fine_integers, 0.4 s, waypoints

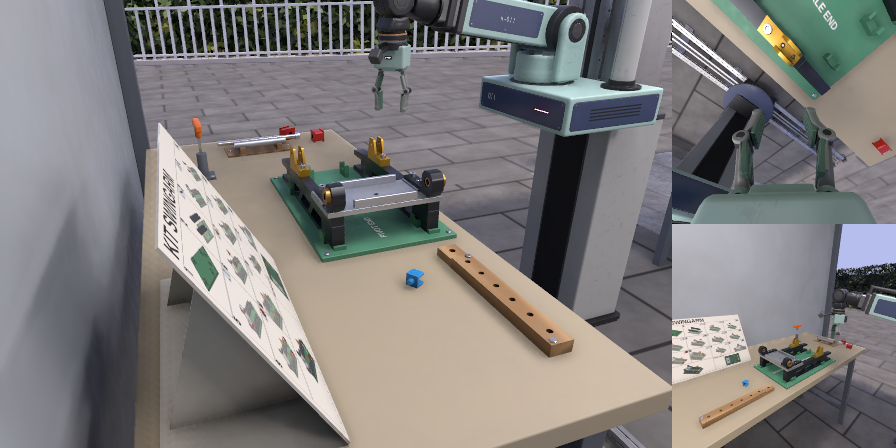R 509 41 986, 0 1 -100, 71 -71 0, 51. Base. Camera 1015 1127 1237, -28 -86 -43, -95 33 -3
50932,4144,98614,-28991,-11964,-67,5073,0,0,0

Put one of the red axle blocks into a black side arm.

53328,-11496,96351,-26402,-17078,33,5074,3,0,-2
